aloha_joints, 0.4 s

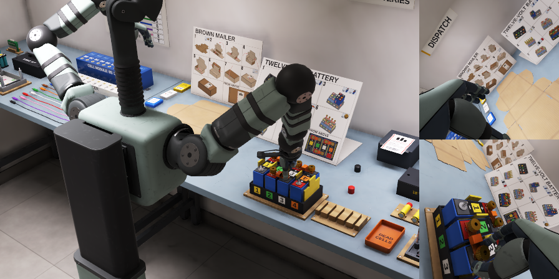R joints 152 38 -7 133 -4 9 -62, 417 -243 119, 0 1 -100, 86 52 0, 17, tips 13 19 104, 13 60 105, 6 36 62, -8 34 55. L joints 170 60 50 103 84 -19 -53, 435 359 401, 0 0 -100, -100 0 0, 81, tips 13 10 103, 18 -89 104, 3 -89 105, -11 -90 102. Torso joints 740. Base. Camera -823 -1017 1087, 66 57 -50, 63 -78 -6
[2.964, 1.042, 0.878, 1.792, 1.472, -0.337, -0.930, 1.00, 0.013, 0.010, 0.103, 0.018, -0.089, 0.104, 0.003, -0.089, 0.105, -0.011, -0.090, 0.102, 2.653, 0.665, -0.114, 2.315, -0.061, 0.151, -1.086, 0.21, 0.013, 0.019, 0.104, 0.013, 0.060, 0.105, 0.006, 0.036, 0.062, -0.008, 0.034, 0.055, 0.740, 0.000, 0.000, 0.000]

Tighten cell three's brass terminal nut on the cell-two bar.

[2.964, 1.042, 0.878, 1.793, 1.472, -0.337, -0.930, 1.00, 0.013, 0.010, 0.103, 0.018, -0.089, 0.104, 0.003, -0.089, 0.105, -0.011, -0.090, 0.102, 2.657, 0.664, -0.115, 2.320, -0.059, 0.155, -1.083, 0.21, 0.013, 0.021, 0.104, 0.013, 0.058, 0.105, 0.006, 0.036, 0.062, -0.008, 0.034, 0.055, 0.740, 0.000, 0.000, 0.000]
